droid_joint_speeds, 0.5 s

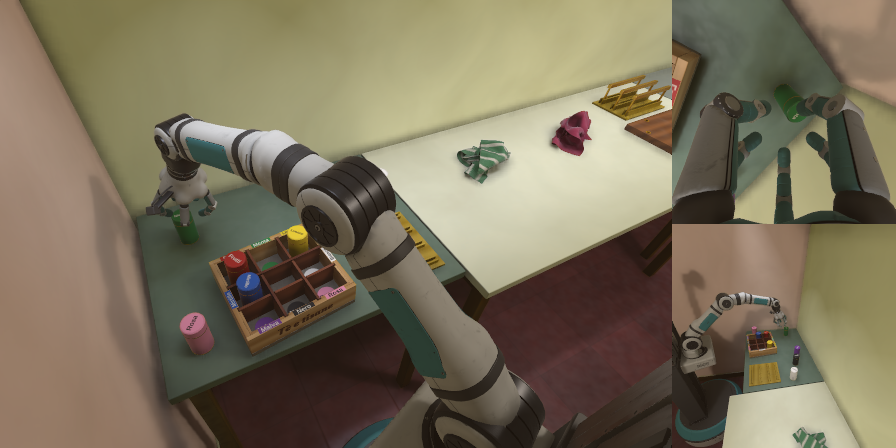R joints -4 42 64 0 54 36, 814 59 158, 36 3 -93, 80 -52 29, 60, tips 0 -38 146, 36 -12 146, 22 31 146, -22 31 147, -36 -12 146. Torso joints 520. Base. Camera 87 282 786, 49 -50 -71, -70 -71 1

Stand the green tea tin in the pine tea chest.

[0.01, 0.43, -0.61, 0.00, 0.18, 0.00, 0.62, 0.000, 0.000, 0.000, 0.000, 0.000, 0.000, 0.000, 0.000, 0.000, 0.000, 0.000, 0.000, 0.000, 0.000, 0.000, 0.000, 0.000, 0.000, 0.000]
